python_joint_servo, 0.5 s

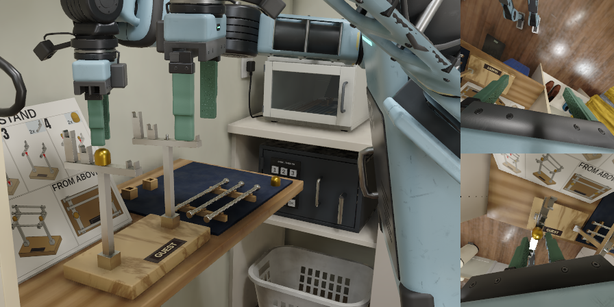R joints 104 -3 -79 57 87 -100 -133, 520 43 262, -1 1 -100, 22 -97 -1, 33. L joints 140 51 -106 127 -62 88 -108, 321 206 334, 0 0 -100, 0 100 0, 110. Torso joints 504. Base. Camera 181 787 462, 16 -95 -28, -98 -17 2
right.servo_j([1.808, -0.049, -1.384, 1.003, 1.527, -1.751, -2.314])
right.gripper.move(0.033)
left.servo_j([2.444, 0.883, -1.842, 2.213, -1.074, 1.540, -1.878])
left.gripper.move(0.110)
torso.move(0.504)
base.move(0.000, 0.000, 0.000)

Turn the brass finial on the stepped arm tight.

right.servo_j([1.773, -0.036, -1.431, 1.030, 1.525, -1.698, -2.539])
left.servo_j([2.445, 0.883, -1.841, 2.213, -1.073, 1.541, -1.877])
